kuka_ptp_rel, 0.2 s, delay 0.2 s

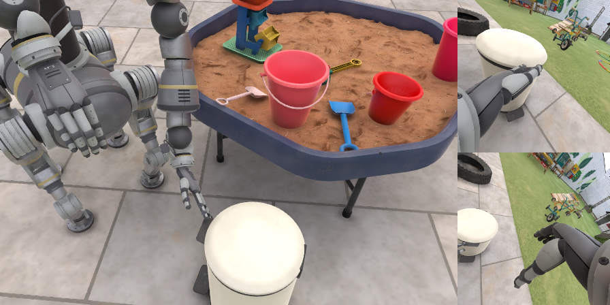R joints 112 47 -99 136 -151 86 -85, 589 -99 758, 0 0 -100, 100 0 0, 81, tips 13 -10 103, 18 89 104, 3 90 105, -11 90 102, -24 88 86. L joints 50 13 -65 39 53 23 60, 563 45 361, 22 -80 -56, -91 -38 18, 41, tips 58 -74 73, 29 -123 78, 3 -132 82, -19 -124 79, -41 -102 72. Torso joints 91. Camera 1057 -189 1143, -53 44 -73, 64 77 0

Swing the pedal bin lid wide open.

L: PTP_REL {A1 -5.75, A2 -2.12, A3 13.50, A4 7.39, A5 2.46, A6 -9.11, A7 -12.73}
L: GRIP(41.2)
